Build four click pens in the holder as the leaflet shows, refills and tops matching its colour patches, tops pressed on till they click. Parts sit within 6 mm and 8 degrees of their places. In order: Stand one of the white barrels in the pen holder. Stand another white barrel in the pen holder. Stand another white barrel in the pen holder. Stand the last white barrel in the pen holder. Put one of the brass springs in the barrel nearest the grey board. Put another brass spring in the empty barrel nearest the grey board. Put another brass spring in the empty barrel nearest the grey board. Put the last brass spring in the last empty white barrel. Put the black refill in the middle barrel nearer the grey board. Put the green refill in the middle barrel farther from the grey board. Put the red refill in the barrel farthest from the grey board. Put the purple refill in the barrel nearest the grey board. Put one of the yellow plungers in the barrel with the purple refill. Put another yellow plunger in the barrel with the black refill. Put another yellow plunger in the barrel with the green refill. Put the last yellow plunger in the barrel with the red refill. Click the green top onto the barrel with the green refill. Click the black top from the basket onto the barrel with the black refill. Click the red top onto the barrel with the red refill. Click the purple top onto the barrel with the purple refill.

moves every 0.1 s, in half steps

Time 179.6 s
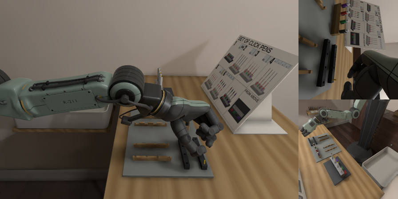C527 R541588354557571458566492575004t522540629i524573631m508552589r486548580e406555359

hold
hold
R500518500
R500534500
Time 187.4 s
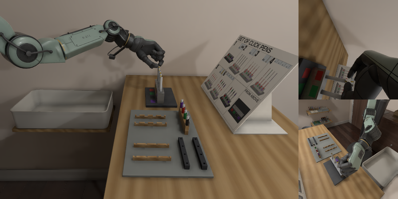C527 R514573478570559460552496585004t522539628i524573631m508552588r486548579e402543411

R502476494t500501500
R501454490r500500501
R503446480
R507454473
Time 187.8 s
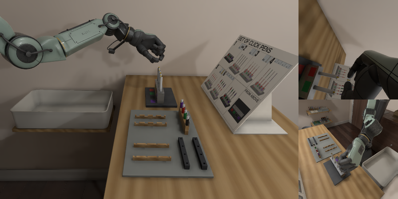C527 R514564476570559460552496585003t522540629i524573631m508552589r486548580e402544410

R506474479
hold
hold
hold
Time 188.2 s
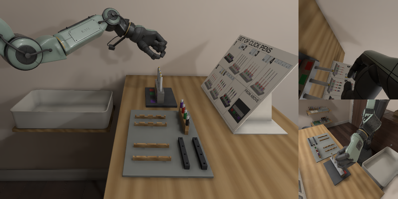C527 R515561473570559460552496585003t522540629i524573631m508552589r486548580e403544409

hold
Rt501496505i499505507
Rt500482516i496521517
Rt501466520i496539518
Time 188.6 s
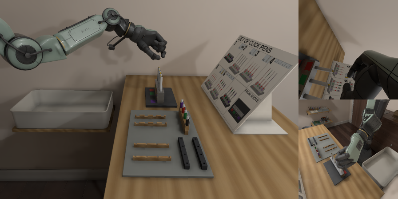C527 R515561473570559460552496585014t523534636i522582641m508552589r486548580e403544409

Rt499458513i498539509
Rt499467503i500528499
Rt497482498
Rt498493498
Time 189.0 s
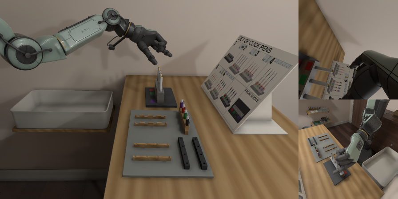C527 R515561473570559460552496585079t521490648i520624649m508552589r486548580e403544409

hold
hold
hold
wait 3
R503500488499498502500t500507501i500492502
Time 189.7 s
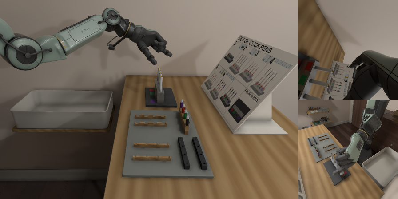C527 R515561473570559460552496585082t520487647i520625648m508552589r486548580e403544409

R506502479501496504500t500510501i500488502
R509504467502494507500t500512501i500487501
R509506459504492509500t499511500i500489500
R510506453504490509500t499511500i500490500
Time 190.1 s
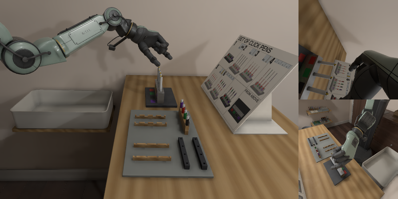C527 R516562467569563464549497587061t520501649i520609650m508552589r486548580e404547404

R513508450503490511500t500511500i500490500
R513508450505490512500t500511500i500489500
R513508450505490512500t500511500i500489500
R512508447505490512500t500510500i500489500
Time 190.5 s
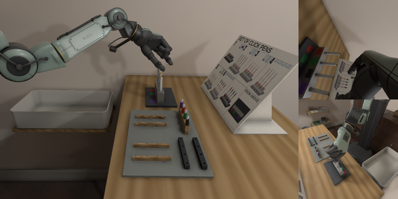C527 R519564456566570471542498591040t519515649i520596650m508552589r486548580e405549397

R513506450505490512500t500510500i500490500
R513508450503490511500t500509500i500490500
R513508450503490511500t500509500i501489500
R511508449505490512500t500510500i501489500
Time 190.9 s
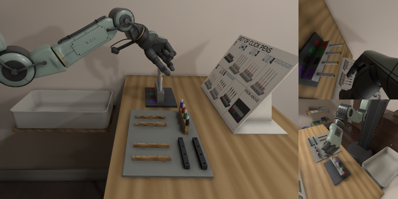C527 R521566446562576479534498594022t519527649i520582650m508552589r486548580e408550390

R511508449505490512500t500510500i500495500
R514508448503488511500t500499500
R514508448503488511500t500501499i500496499m500500498r500501498
R513508450505490512500t500501500i500498500m499500500r500501500
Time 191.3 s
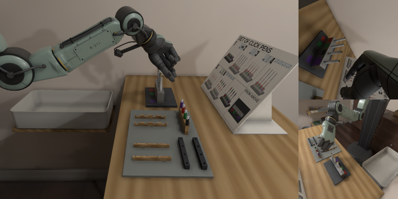C527 R524568435557581487526498597013t519532649i521576650m508552589r486548579e412549383

R513508450505490512500t500505500
R513506450503490511500r500500501
R513508450503490511500i500497499m500500499r500500499
R513510450503490513500i500499500m500500501r500499500
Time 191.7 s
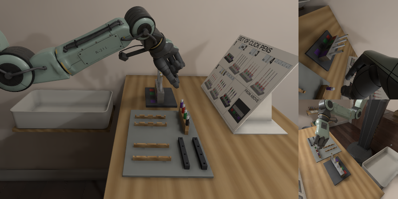C527 R526570424551586494518496598008t519537649i521575650m507552589r486549579e417547377

R513508450505490514500i500501500
R513508450505490512500
R513508450503490511500i500501500
R513508450503490511500
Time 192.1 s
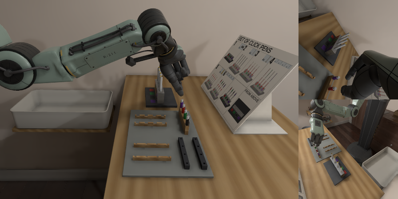C527 R529572413543590500511495599008t519537649i521575650m508552590r486548580e423543371

R515508450503490511500
R513510450503490511500
R513508452504490509500
R512510456504490509500
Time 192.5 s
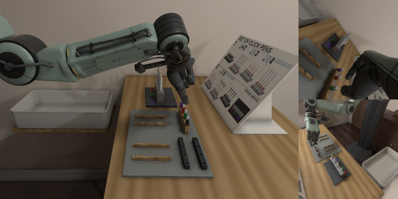C527 R531575402536593506503492600008t519537649i521575650m508552590r486548580e430537365

R511512457504490509500
R510514463504492509500
R508514469502494509500
R506514479
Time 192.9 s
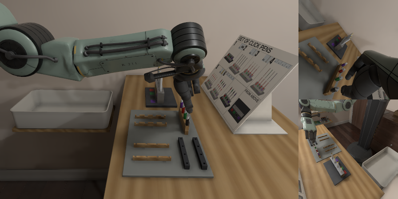C527 R533578394529595511498489599008t519537649i521575650m508552590r486548580e437529360

R503512488501498502500
R501508496
hold
hold
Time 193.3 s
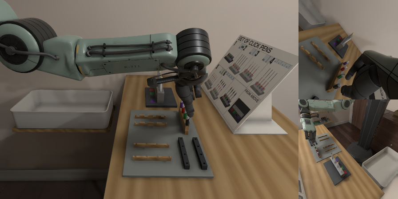C527 R534579393527595512497489599008t519537649i521575650m508552590r486548580e438528359

hold
R501516498
R501532498498500499500
R501534498
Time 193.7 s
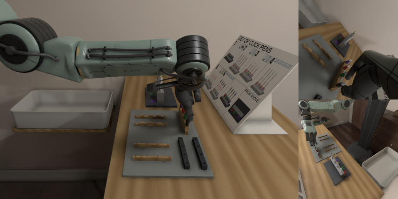C527 R534584393527596511497489599008t519537649i521575650m508552590r486548580e438528359

R500528500
R500524500
R500522500
R500512500
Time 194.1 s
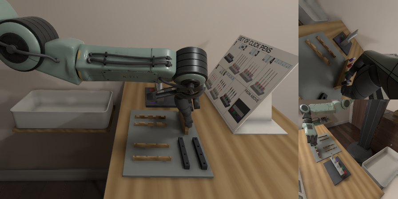C527 R534589393527596511497490599008t519537649i521575650m508552590r486548580e439527359

hold
hold
Rt500502500i500499500
Rt500505500i500496500
Ri500496500
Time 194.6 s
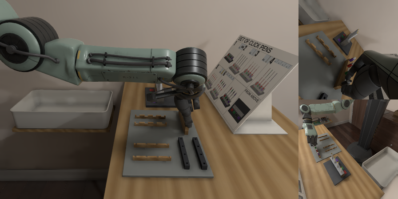C527 R534589393528595511497490599005t519539649i521574650m508552590r486548580e439527359

Rt500505500i500495500
Rt500504500i501495500
Rt500504500i501495500
Rt500501499i500499499
